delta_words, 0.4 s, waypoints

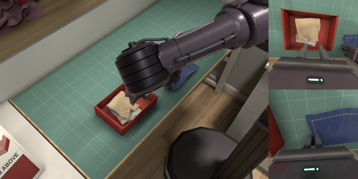R 188 966 770, 2 100 7, 66 -6 75, 14. L 33 861 620, -10 97 20, 68 -9 73, 40. Base. Camera 979, 2 79 61, 100 -3 0

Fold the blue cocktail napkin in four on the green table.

R right 7 down 5 away 7 tipaway 1 tipright 2 close 5 L away 1 B500500500
